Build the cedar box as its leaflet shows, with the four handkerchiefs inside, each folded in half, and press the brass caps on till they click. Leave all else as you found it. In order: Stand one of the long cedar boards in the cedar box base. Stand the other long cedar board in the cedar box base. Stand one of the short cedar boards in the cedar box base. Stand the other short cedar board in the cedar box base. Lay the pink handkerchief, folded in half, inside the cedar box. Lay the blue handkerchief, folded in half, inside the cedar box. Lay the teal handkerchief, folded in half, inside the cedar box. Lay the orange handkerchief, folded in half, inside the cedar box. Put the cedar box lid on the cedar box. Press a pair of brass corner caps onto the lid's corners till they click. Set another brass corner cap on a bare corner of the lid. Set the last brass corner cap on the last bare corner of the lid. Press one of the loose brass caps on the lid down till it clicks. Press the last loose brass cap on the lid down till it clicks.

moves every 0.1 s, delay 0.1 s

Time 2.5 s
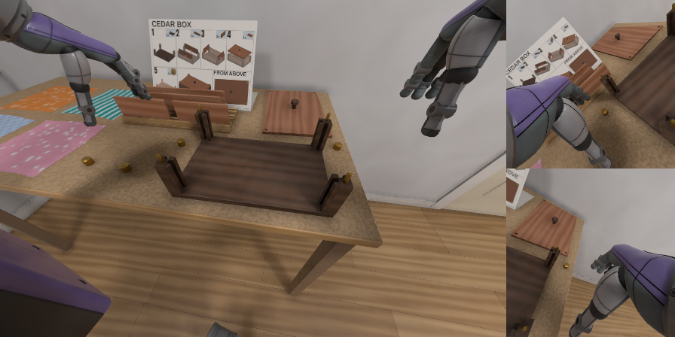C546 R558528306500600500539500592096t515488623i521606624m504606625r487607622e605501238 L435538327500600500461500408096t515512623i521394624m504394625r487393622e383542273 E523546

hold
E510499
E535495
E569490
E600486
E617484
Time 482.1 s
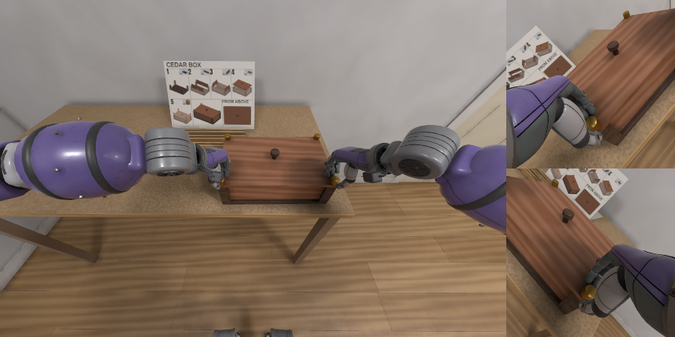C549 R559599325500600500468500595031t515524624i522570625m504570626r488571622e620551248 L477599323500600500470500404031t515476625i521430625m504430625r487430622e397544277 E500549

Ri499500500m500500499
Rm500500499
Rm500500501
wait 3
R500499500
hold
hold
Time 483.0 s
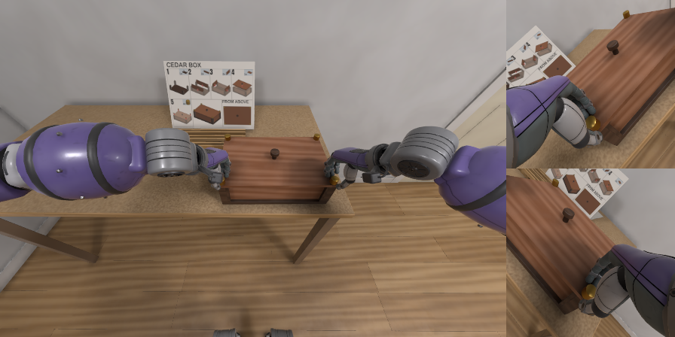C549 R559599325500600500468500595031t515524624i521570625m504570626r488571622e620551248 L477599323500600500470500404031t515476625i521430625m504430625r487430622e397544277 E500549

hold
Rt500503500i500497500m500495499r500495500 Lt500495500i500504500m500504500r500505500
Rt500504500i500496500m500494499r500494500 Lt500494500i500505500m500505500r500506500
Rr500494500 Li500505500m500505500r500506500
Rt500503500i500496500m500495500r500494500 Lt500495500i500505500m500505500r500506500
Rt500503500i500496500r500494500 Lt500495500i500505500m500505500r500506500
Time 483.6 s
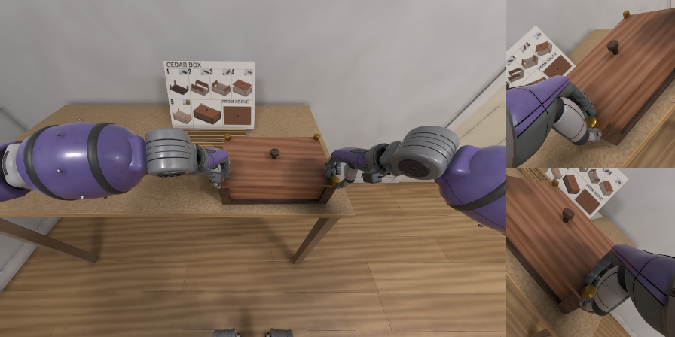C549 R559599325500600500468500595022t515528624i521565625m504563625r487564622e620551248 L477599323500600500470500404019t515470625i521436626m504436625r487437622e397544277 E500549

Rt500503500i500496500m500496500r500494500 Lt500495500i500505500m500505500r500506500
Rt500504500i500496500m500501500r500494500 Lt500499500i500501500m500501500
Ri500496500m500501500r500494500 Lt501491497i499505498m500502498
Rt500501500i501500500m500499500r500499500 Lt501483494i499509497m500504498
Rt500508498i500496499m500496499 Lt502479492i499511496m500506497
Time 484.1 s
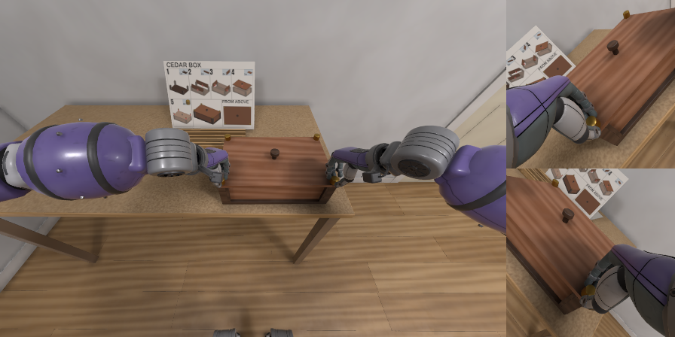C549 R559599325500600500468500595015t516532624i521561625m504562625r487556622e620551248 L477599323500600500470500404013t515466624i521438625m504438625r487443622e397544277 E500549

Rt501515495i500492497m500494498 Lt502481493i500511496
Rt501518494i499490496m500494498 Li500512496m500507498r500501500
Rt501511496i499493497m500496498
Rt501512497i499492498m501494499r500499500 Lt501481493
Rm501494498
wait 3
L501499501
L501498501
R501501499 L500497501
hold
hold
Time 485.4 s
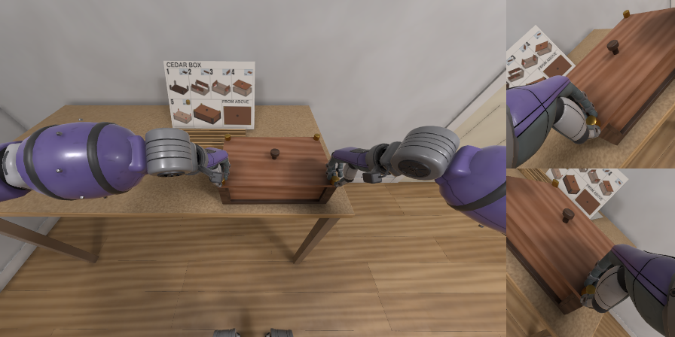C549 R559599325500600500468500595013t516533624i521560625m504561626r487556622e621551248 L477599323500600500471500404012t516467624i522439625m503440625r487444622e397544277 E500549

R500501500t500514495i500491497
Rt501516494i500490496m500493497
Rt501518493i500489496
Rt500512496i500493497m500495498
hold
Ri499493498
R501499500
L501499501
R500498500 L501500501t500481493m501505498
Rt500514496i499491497m501494498
R500498500t501516495i499490496m501493497 L500500500
Rt501518494i499489496
Ri500489496m500492497
